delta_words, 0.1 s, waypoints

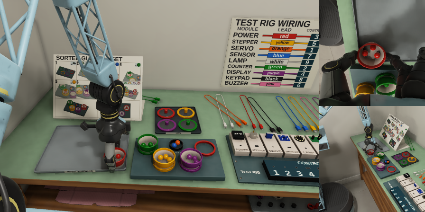R -158 637 645, -1 100 1, 2 -1 100, 71, tips 0 -50 176, 30 124 157, 0 45 178, -30 122 159. Camera 679, 1 54 84, 100 -1 0

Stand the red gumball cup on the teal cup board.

R up 1 tipright 1 close 14t500502500i500500500m500496500r500503497
